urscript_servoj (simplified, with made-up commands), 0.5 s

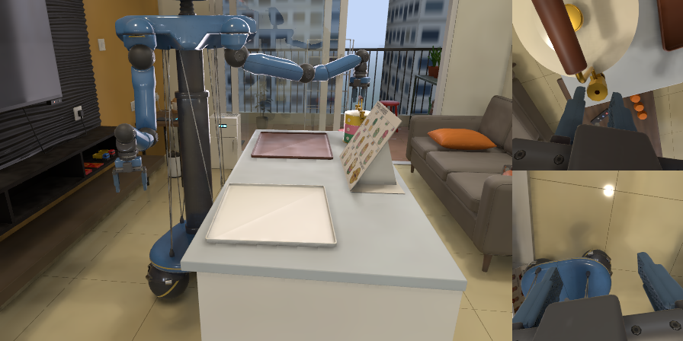R joints 9 4 111 0 -112 -9, 452 -272 787, 5 0 -100, 0 -100 0, 94. L joints 96 69 40 1 -109 -142, 16 877 1024, 1 0 -100, -72 -69 -1, 31. Torso joints 607. Base. Camera 1934 -31 1361, -93 17 -34, 18 98 -1
right: servoj([0.1532, 0.0649, 1.9336, 0.0064, -1.9490, -0.1526])
right: rq_move(0)
left: servoj([1.6703, 1.2060, 0.7056, 0.0101, -1.9100, -2.4772])
left: rq_move(171)
set_torso([0.607])
set_base([0.000, 0.000, 0.0000])

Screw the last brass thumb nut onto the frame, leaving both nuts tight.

right: servoj([0.1528, 0.0638, 1.9315, 0.0065, -1.9455, -0.1523])
left: servoj([1.6714, 1.2084, 0.7013, 0.0100, -1.9097, -2.4784])
set_torso([0.613])
set_base([0.000, 0.000, 0.0001])
